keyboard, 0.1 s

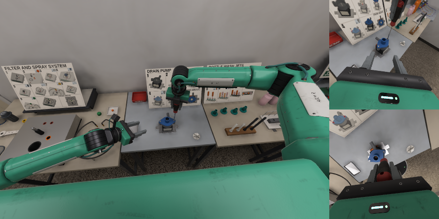R 65 525 416, -1 100 1, 97 1 -26, 33. L -124 548 298, 67 50 54, 64 -1 -77, 55. Base. Head -5 53. Camera 1622, 0 80 60, 100 0 0

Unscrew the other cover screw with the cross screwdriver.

R> d1 q12 l1 x33
